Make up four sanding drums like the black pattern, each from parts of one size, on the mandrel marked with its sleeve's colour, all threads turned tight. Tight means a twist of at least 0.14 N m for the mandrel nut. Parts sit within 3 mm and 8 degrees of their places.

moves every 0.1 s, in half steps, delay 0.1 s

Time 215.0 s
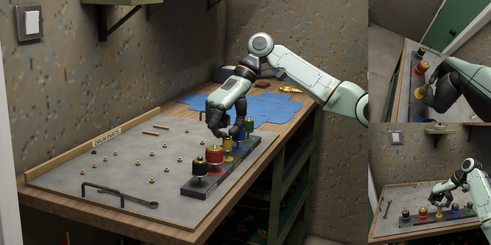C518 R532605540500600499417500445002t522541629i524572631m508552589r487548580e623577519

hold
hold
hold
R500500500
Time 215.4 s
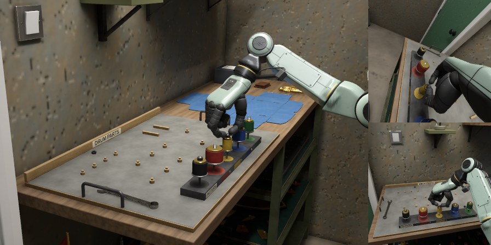C518 R532605540500600500417500445002t522541629i524572631m508552589r487548580e623577519

hold
hold
R500500500500486500500
R500500500500472500500
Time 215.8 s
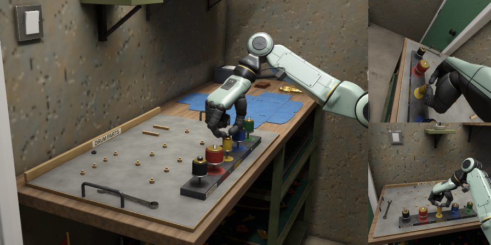C518 R532605540500600500418500443002t522541629i524572631m508552589r487548580e623577519

R497500500500468500500
R497500500500468500500
R500500500499466498500
R502500499499466498500i500498500
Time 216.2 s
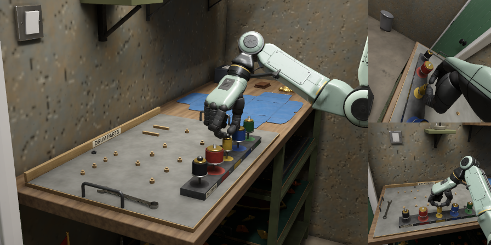C518 R531605540500600500434500425002t522541629i524572631m508552589r487548580e617576523

R500500500500468500500t500504500i501495500
R499500498500470500500
R499498498500482500500t500504500i501495500
Rt500501499i500498498
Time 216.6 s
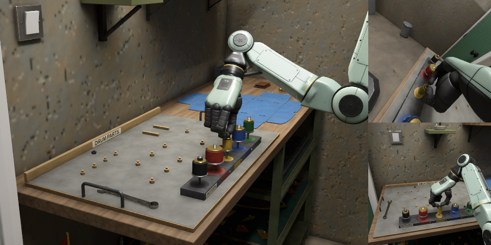C518 R531605540500600500454500411000t522543629i525569631m508552589r487548580e611575527

Rt500503497i500496497m500500498r500500498
Rt501506497i501494497m500500497r500500497
Rm500500496r500500496
Rt501507497m500500496r500500496
Rt501508497i501493497m500500496
